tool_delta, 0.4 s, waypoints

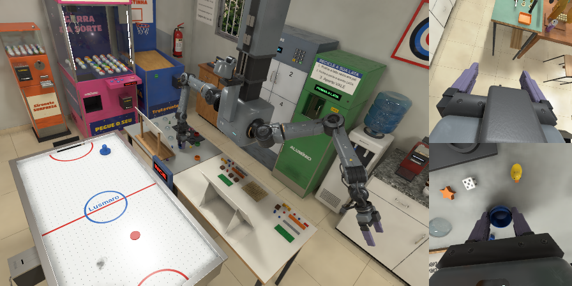R -119 1298 1657, 0 100 0, 64 0 -77, 48. L 814 869 611, 48 71 -52, -74 0 -68, 94. Base. Camera 1322, 8 60 80, 99 -13 0

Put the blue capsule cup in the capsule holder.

R503493490500500500494 B500500500
